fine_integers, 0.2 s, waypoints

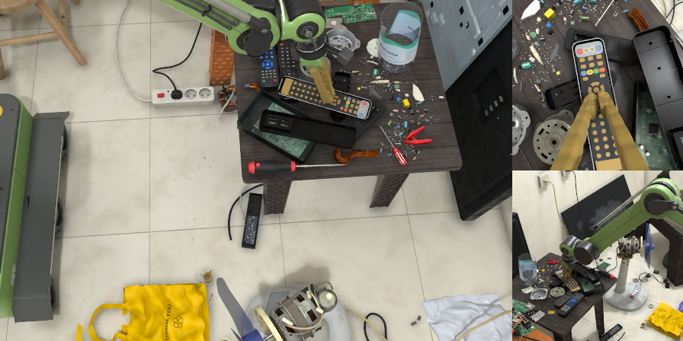R 94 -958 465, -11 -30 -95, -92 38 -1, 0. Camera -570 -733 1544, 41 -4 -91, -7 -100 1
9415,-95820,46524,15927,-23819,2676,0

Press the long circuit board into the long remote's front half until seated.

9372,-95894,46601,15969,-23831,2556,0
